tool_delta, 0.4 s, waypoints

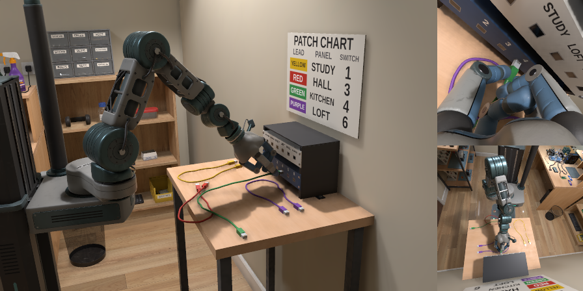R 154 461 1181, 67 73 12, 25 -8 -97, 8, tips 0 -11 158, -14 0 130, 0 16 160, 23 0 97. Base. Camera 1372, -1 30 95, 100 4 0

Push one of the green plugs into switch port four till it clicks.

R499498499501501498492t500508496i497500497m500484492r501500501 B500500500
